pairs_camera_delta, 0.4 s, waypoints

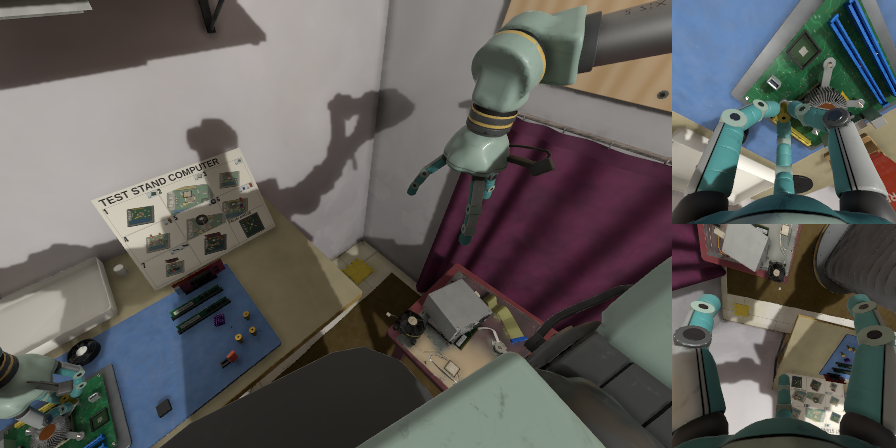R 220 -36 495, 0 70 71, -90 31 -31, 142, tips 0 -82 147, 71 41 147, -71 41 147. L -528 341 519, 0 70 71, 42 65 -64, 12, tips 0 13 146, 12 -7 147, -13 -8 147. Base. Camera 1473, 0 -70 -71

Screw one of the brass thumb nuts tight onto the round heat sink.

R: position x=+0 y=+0 z=+0 rotation rx=+0.0 ry=-0.1 rz=+0.1 | L: position x=+1 y=-2 z=-2 rotation rx=+0.0 ry=-29.7 rz=-30.2 grip=+9 thumb thumb_x=+0 thumb_y=+5 thumb_z=+0 index index_x=+4 index_y=-2 index_z=+0 middle middle_x=-2 middle_y=-2 middle_z=+0 | base forward=+0 left=+0 turn_left=+0.0
